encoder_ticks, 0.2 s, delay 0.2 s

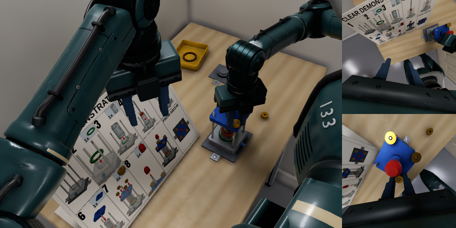R joints 63 35 -76 126 70 -101 123, 327 -97 148, 0 0 -100, -60 -80 0, 22. L joints 111 43 -81 114 114 -104 45, 365 153 388, 1 -1 -100, -50 -87 0, 44. Torso joints 496. Base. Camera 88 381 794, 46 -47 -76, -76 -64 -6
2761,2447,1187,3481,2850,898,3449,22,3313,2541,1131,3344,3347,860,2562,44,496,0,0,2048

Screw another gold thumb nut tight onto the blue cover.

2715,2438,1235,3484,2828,859,3840,0,3314,2540,1131,3343,3348,860,2562,44,496,0,0,2048
